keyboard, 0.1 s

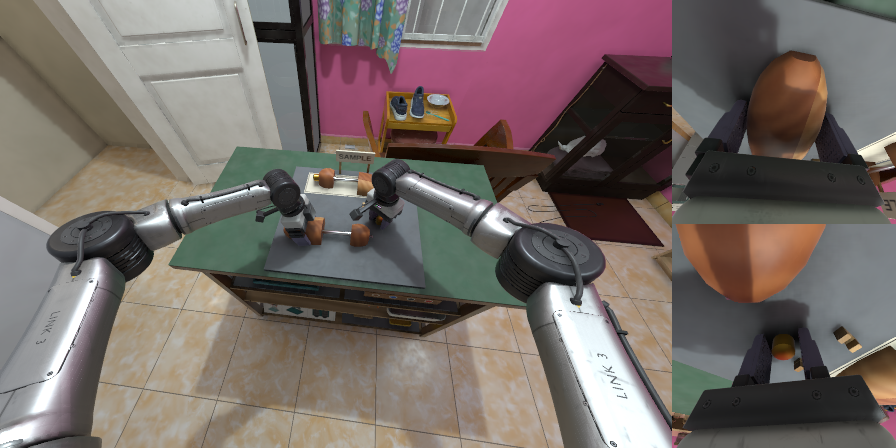R 137 567 403, 0 100 0, -68 0 73, 36. L -89 563 366, 25 97 -3, 12 0 99, 83. Camera 594, 0 83 56, 100 0 0

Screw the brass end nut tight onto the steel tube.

R> d1 w1 x36 L> x40
